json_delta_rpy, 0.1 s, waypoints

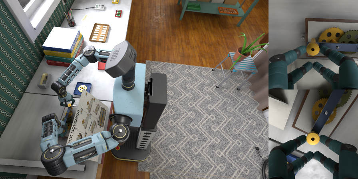R 534 -52 94, 0 0 -100, 87 49 0, 23, tips 19 -20 131, 19 19 131, -19 8 128, -19 -6 127. L 502 167 94, 0 0 -100, 4 -100 0, 23, tips 19 19 131, 19 -20 131, -19 -8 127, -19 7 127. Base. Camera 59 430 1166, -1 -53 -85, -99 -9 7

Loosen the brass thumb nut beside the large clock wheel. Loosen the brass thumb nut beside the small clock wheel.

{"right": {"position": {"x": -14.6, "y": -1.2, "z": 0.0}, "rotation": {"roll": 0.2, "pitch": 0.1, "yaw": -44.5}, "grip": 0.24, "thumb": {"thumb_x": 0.0, "thumb_y": -0.6, "thumb_z": -0.4}, "index": {"index_x": 0.0, "index_y": 2.5, "index_z": -0.1}, "middle": {"middle_x": 0.0, "middle_y": 5.2, "middle_z": 0.9}, "ring": {"ring_x": 0.0, "ring_y": -6.2, "ring_z": 0.8}}, "left": {"position": {"x": 5.3, "y": 14.2, "z": 0.0}, "rotation": {"roll": -0.3, "pitch": -0.1, "yaw": -44.5}, "grip": 0.27, "thumb": {"thumb_x": 0.0, "thumb_y": 3.1, "thumb_z": 0.0}, "index": {"index_x": 0.0, "index_y": -2.9, "index_z": -0.1}, "middle": {"middle_x": 0.0, "middle_y": -5.1, "middle_z": 0.6}, "ring": {"ring_x": 0.0, "ring_y": 5.6, "ring_z": 0.5}}, "base": {"forward": 0.6, "left": 0.1, "turn_left": 0.0}}
